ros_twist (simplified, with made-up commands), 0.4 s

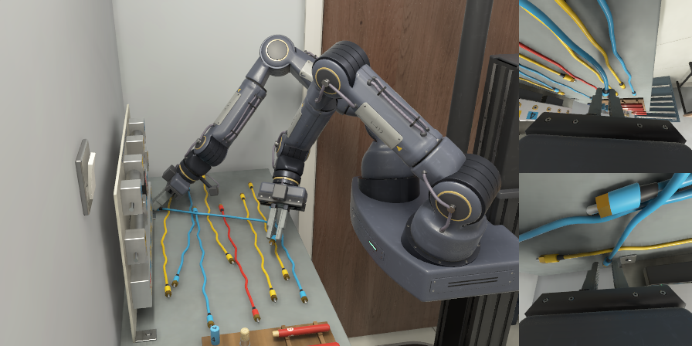R 676 -292 22, 70 -12 -71, 17 99 0, 23. L 398 -10 60, 33 63 -70, -88 47 0, 11. Base. Camera 617 1055 727, -15 -89 -42, -99 17 0

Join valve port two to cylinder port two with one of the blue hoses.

right_twist: {linear: {x: 0.000, y: 0.000, z: -0.020}, angular: {x: 0.00, y: 0.00, z: 0.00}}
right_gripper: {position: 0.023}
left_twist: {linear: {x: 0.000, y: 0.000, z: 0.000}, angular: {x: 0.00, y: 0.00, z: 0.00}}
left_gripper: {position: 0.000}
cmd_vel: {linear: {x: 0.000, y: 0.000}, angular: {z: 0.000}}
